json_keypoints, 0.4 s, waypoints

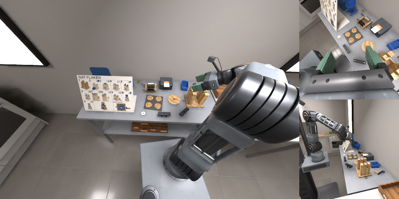R 392 -151 359, 44 64 -63, 79 -61 -6, 83. Base. Head -7 52. Camera 15 157 738, 61 -7 -79, -12 -99 0
{"arm": {"points": [338.6, -227.2, 434.3, 351.1, -119.3, 361.8, 432.4, -182.1, 355.4]}, "base": [0.0, 0.0, 0.000], "head": [-0.120, 0.907]}

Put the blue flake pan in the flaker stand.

{"arm": {"points": [418.5, -270.2, 401.8, 398.9, -192.9, 298.5, 498.2, -214.8, 314.5]}}
